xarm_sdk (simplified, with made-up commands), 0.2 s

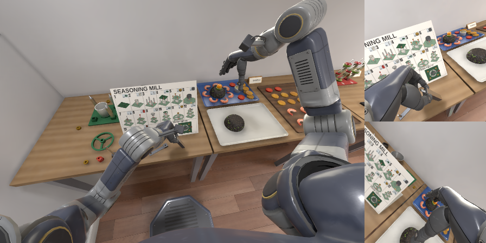R 503 -279 341, 0 0 -100, 97 25 0, 96, tips 15 -12 123, 21 106 124, 4 106 125, -13 107 122, -28 104 102. L 378 -32 165, -2 -41 -91, -100 5 0, 4, tips 15 -32 124, 17 -58 125, 7 -44 64, -10 -42 57, -22 -42 52. Base. Camera 108 -14 622, 61 -10 -79, -17 -99 0
right.set_servo_cartesian([503.4, -279.0, 341.0, -179.8, 0.0, 104.4])
right.set_gripper_position(850)
right.move_thumb(15.0, -12.0, 123.1)
right.move_index(21.1, 105.7, 124.2)
right.move_middle(4.0, 106.3, 125.3)
right.move_ring(-12.5, 106.7, 121.6)
right.move_little(-28.1, 104.4, 102.2)
left.set_servo_cartesian([377.9, -32.2, 164.9, -179.7, -24.2, -93.0])
left.set_gripper_position(34)
left.move_thumb(15.5, -32.1, 124.3)
left.move_index(16.7, -57.7, 125.5)
left.move_middle(6.5, -44.3, 63.9)
left.move_ring(-9.9, -42.0, 56.6)
left.move_little(-21.8, -41.6, 51.7)
base.move(0.0, 0.0, 0.0)

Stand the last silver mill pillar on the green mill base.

right.set_servo_cartesian([503.4, -279.3, 340.6, -179.9, 0.1, 104.4])
left.set_servo_cartesian([373.6, 12.9, 184.2, -179.5, -22.2, -93.1])
left.set_gripper_position(0)
left.move_thumb(17.3, -46.6, 120.1)
left.move_index(18.6, -43.7, 120.0)
left.move_middle(6.5, -45.1, 62.5)
left.move_ring(-9.9, -42.8, 56.1)
left.move_little(-21.7, -42.2, 51.3)
